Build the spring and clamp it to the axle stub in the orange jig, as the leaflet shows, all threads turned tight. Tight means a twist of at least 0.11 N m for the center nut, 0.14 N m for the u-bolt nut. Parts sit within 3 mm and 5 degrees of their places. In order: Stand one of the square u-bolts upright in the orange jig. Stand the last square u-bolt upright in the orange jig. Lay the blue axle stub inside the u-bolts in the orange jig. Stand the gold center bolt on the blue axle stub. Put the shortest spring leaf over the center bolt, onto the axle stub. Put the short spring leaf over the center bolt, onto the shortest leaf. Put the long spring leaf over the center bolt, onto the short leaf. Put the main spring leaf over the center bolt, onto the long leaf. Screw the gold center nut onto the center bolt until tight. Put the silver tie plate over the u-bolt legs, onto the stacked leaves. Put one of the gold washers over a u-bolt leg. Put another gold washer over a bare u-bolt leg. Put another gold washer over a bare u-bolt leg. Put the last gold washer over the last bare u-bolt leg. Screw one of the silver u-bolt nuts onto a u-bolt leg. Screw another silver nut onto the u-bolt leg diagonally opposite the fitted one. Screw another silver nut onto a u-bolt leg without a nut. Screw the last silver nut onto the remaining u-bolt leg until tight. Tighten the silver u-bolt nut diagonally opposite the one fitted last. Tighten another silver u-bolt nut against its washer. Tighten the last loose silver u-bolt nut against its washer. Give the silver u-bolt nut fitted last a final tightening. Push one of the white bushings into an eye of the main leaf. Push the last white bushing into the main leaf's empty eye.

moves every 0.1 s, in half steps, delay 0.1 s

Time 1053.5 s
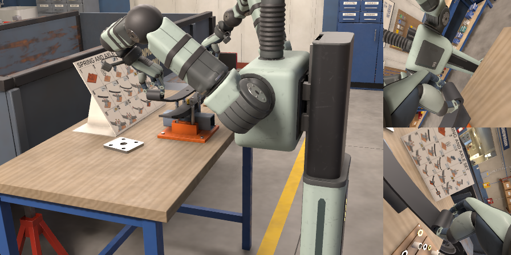C520 R514596701507597523406499535014t513520604i512557604m505537552r491537547e547514626 L468593582513597520407505537015t513481604i512444604m505462552r492464547e471535520

R503510495502498501500e481510511 L505514496
R503518495e477514514 L502520497
R503518495e479514515 L502520497
R502516494 L503516495
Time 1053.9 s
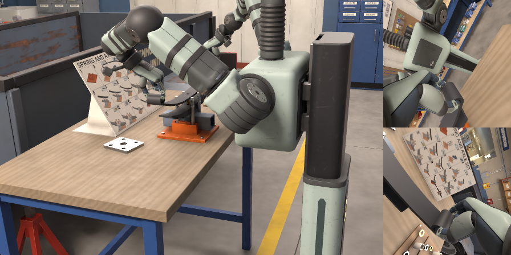C520 R514600702506597523406498534014t513520604i512557604m505537552r491537547e544515628 L468597583513597520407504537015t513481604i512444604m505462552r492464547e471535521

R502510494 L503510495
L503504495
R502494494
R500492496
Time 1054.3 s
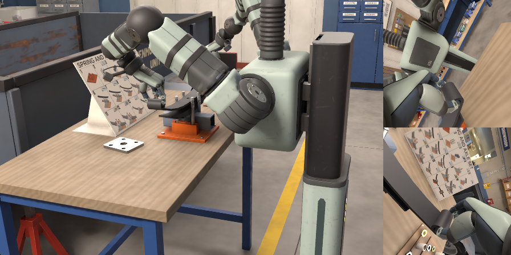C520 R514603701506597523406498534014t513520604i512557604m505537552r491537547e542516629 L468600582513597520407504537015t513481604i512444604m505462552r492464547e471535523

hold
hold
L502494497
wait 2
R503500495 L503504495
R503510495 L503514495
R503512495 L502516497
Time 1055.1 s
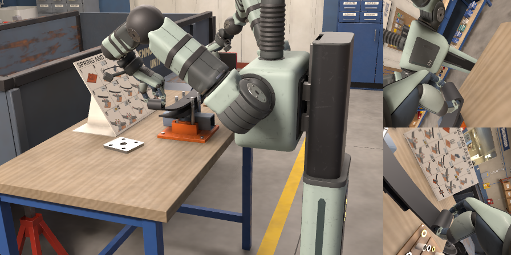C520 R514603702506597524406498534014t513520604i512557604m505537552r491537547e542516630 L468601582513597520407504537015t513481604i512444604m505462552r492464547e471535523

R500510496 L502510497
L503502495
R502496494 L503498495
hold
